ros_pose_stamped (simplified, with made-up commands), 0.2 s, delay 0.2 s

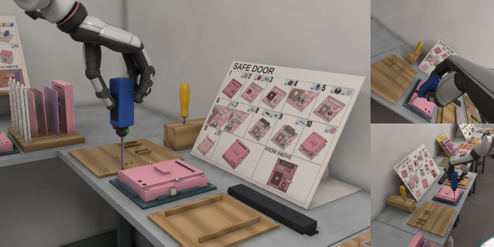R 263 -428 202, 12 -13 -98, 59 -79 17, 37, tips 16 38 176, 30 94 177, 6 98 178, -18 91 173, -40 94 155. Base. Camera -609 -557 362, 97 -2 -25, -2 -100 1
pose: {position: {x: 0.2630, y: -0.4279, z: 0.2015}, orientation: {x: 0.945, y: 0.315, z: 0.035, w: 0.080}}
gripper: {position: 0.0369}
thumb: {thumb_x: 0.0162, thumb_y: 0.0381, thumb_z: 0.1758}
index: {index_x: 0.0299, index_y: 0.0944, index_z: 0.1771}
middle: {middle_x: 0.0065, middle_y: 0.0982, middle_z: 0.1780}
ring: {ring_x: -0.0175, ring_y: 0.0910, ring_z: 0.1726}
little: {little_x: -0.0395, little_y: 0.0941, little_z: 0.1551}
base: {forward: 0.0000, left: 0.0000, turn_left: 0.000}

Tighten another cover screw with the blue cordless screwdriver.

pose: {position: {x: 0.2629, y: -0.4282, z: 0.2022}, orientation: {x: 0.945, y: 0.315, z: 0.034, w: 0.081}}
gripper: {position: 0.0218}
thumb: {thumb_x: 0.0271, thumb_y: 0.0674, thumb_z: 0.1674}
index: {index_x: 0.0289, index_y: 0.0808, index_z: 0.1734}
middle: {middle_x: 0.0055, middle_y: 0.0833, middle_z: 0.1730}
little: {little_x: -0.0394, little_y: 0.0940, little_z: 0.1550}
base: {forward: -0.0001, left: 0.0000, turn_left: 0.000}
